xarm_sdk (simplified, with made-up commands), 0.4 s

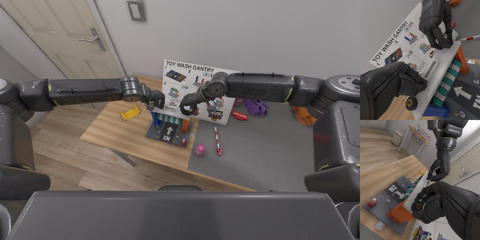R 465 -37 170, 0 1 -100, 26 97 0, 17, tips 12 25 104, 21 54 105, 4 54 105, -8 35 48, -18 34 44. L 500 98 168, 1 0 -100, -78 63 -1, 0, tips 12 -39 103, 20 -39 104, 5 -42 104, -8 -36 47, -18 -35 43. Base. Head 0 56. Camera 118 -1 625, 56 0 -83, 1 -100 0
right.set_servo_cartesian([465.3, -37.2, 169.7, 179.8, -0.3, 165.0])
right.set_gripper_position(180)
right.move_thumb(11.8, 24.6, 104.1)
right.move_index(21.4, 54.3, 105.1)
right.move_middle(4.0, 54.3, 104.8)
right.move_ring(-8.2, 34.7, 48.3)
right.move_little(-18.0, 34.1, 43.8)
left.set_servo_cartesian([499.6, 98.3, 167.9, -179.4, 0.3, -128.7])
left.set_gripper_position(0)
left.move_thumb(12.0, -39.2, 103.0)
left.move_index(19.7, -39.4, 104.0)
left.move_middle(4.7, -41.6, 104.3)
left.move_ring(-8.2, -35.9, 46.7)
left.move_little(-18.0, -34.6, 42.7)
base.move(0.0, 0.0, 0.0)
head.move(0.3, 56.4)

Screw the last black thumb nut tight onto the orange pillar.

right.set_servo_cartesian([467.5, -36.6, 168.6, 179.8, -0.3, 147.2])
right.set_gripper_position(23)
right.move_thumb(16.5, 54.3, 90.5)
right.move_index(18.1, 38.6, 99.3)
right.move_middle(4.1, 40.2, 98.6)
right.move_ring(-8.2, 35.0, 47.7)
right.move_little(-18.1, 35.3, 42.6)
left.set_servo_cartesian([500.5, 101.6, 150.7, -180.2, 0.4, -128.6])
left.move_thumb(13.7, -48.0, 99.7)
left.move_index(18.6, -37.8, 103.3)
left.move_middle(4.6, -37.2, 102.5)
left.move_ring(-8.3, -36.1, 46.4)
left.move_little(-17.6, -34.2, 43.1)
base.move(-0.1, 0.0, 0.0)
